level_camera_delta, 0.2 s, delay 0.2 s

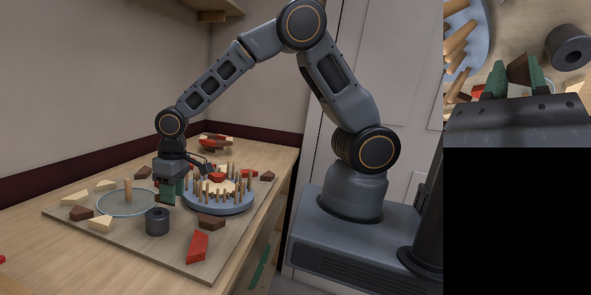R -107 305 576, 0 100 0, -32 0 -95, 33. Base. Camera 373, 2 29 96, 100 -7 0

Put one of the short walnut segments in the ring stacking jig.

R523431528500556500467 B500500500
